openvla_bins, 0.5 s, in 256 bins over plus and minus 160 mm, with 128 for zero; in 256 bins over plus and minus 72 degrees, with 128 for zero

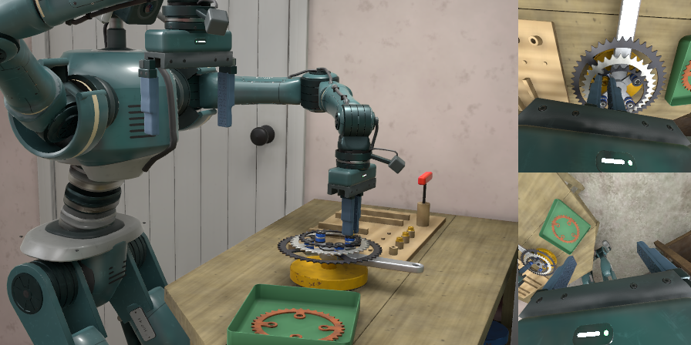R -93 -68 1003, -1 98 21, -75 13 -65, 110. L 177 107 1448, -2 98 20, -57 16 -81, 12. Base. Camera 1339, 1 -98 -20

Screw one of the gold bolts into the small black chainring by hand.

128 128 128 128 128 128 255 128 128 128 127 225 148 0 128 128 128
